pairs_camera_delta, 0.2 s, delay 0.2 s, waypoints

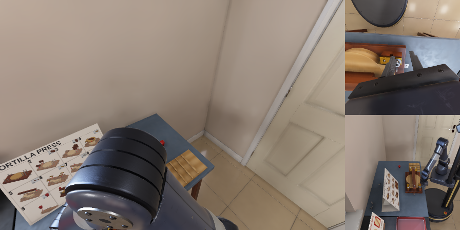R -265 447 495, 0 79 61, -54 52 -67, 40. Base. Camera 1566, 0 -79 -61

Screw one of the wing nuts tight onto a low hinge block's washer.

position x=-23 y=+6 z=-7 rotation rx=-0.2 ry=+0.0 rz=+0.0 grip=-1 | base forward=+0 left=+0 turn_left=+0.0
